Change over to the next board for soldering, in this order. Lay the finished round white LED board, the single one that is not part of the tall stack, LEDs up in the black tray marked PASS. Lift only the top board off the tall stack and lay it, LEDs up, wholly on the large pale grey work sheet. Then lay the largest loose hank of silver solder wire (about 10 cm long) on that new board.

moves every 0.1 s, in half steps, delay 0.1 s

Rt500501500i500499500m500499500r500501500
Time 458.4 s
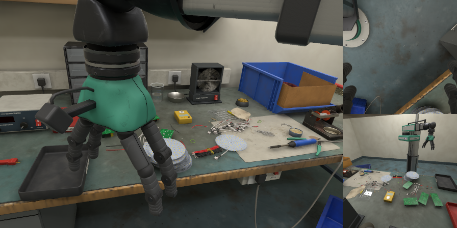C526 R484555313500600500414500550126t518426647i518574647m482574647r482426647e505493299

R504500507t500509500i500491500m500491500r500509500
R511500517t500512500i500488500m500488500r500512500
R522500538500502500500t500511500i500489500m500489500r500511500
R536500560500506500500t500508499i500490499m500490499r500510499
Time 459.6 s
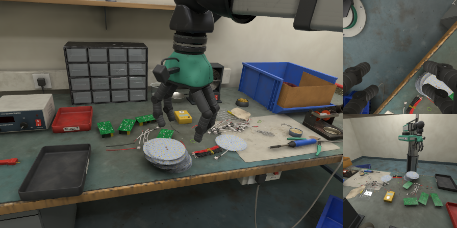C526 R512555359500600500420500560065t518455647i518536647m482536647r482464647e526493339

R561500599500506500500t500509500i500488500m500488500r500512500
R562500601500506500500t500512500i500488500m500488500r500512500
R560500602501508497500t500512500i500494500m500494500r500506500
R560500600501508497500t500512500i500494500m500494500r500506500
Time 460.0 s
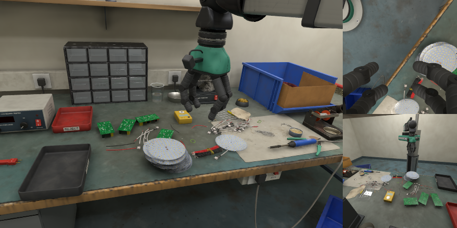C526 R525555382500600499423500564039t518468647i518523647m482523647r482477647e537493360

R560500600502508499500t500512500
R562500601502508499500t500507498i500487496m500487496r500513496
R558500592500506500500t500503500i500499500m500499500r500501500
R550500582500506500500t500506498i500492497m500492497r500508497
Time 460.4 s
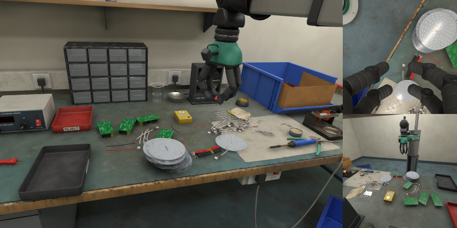C526 R538555403500600499427500568021t518479646i518515645m482515645r482485645e547493380

R537500562t500501501i500505502m500505502r500495502
R523500540502502499500i500504501m500504501r500496501
R513500520
hold
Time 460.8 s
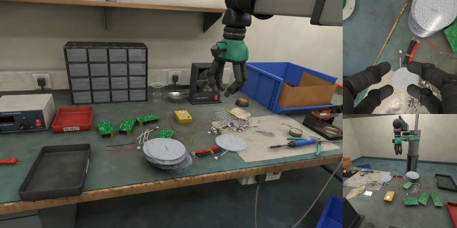C526 R544555413500600500428500570023t518480647i518519646m482519646r482481646e552493390

hold
hold
R500500500
hold
R500506500
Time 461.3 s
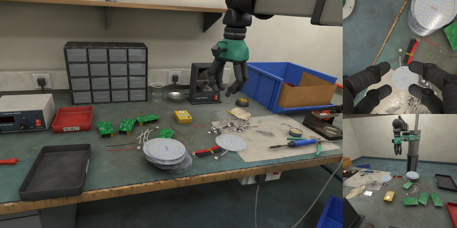C526 R544555413500600500428500570024t518480647i518520647m482520647r482480646e552493390

R500516500e498516501
R500526500e498526501
R500534500e498534501
R500544500e498540501
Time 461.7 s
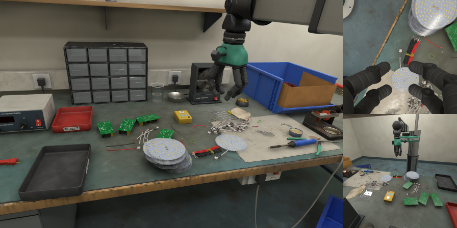C526 R544560413500600500428500570024t518480647i518520647m482520647r482480646e552499390

R498552501e498544501
R498558501e498544501
R500558500e500544500
R502556499e500544500
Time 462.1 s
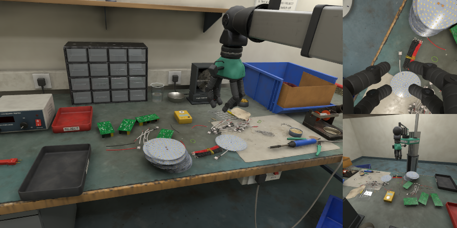C526 R544570413500600500428500570024t518480647i518520647m482520647r482480646e552509390

R500558500e500542500
R500556500e500544500
R500556500e500544500
R500556500e500544500
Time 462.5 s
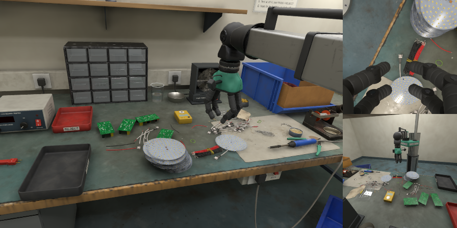C526 R544580413500600500428500570024t518480647i518520647m482520647r482480646e552519390

R500558500e500544500
R500558500e500544500
R500556500e500544500
R500558500e500544500
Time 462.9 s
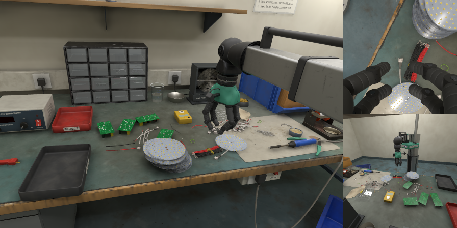C526 R544590413500600500428500570024t518480647i518520647m482520647r482480646e552529390

R500556500e500544500
R500558500e500544500
R500556500e500544500
R500558500e500544500
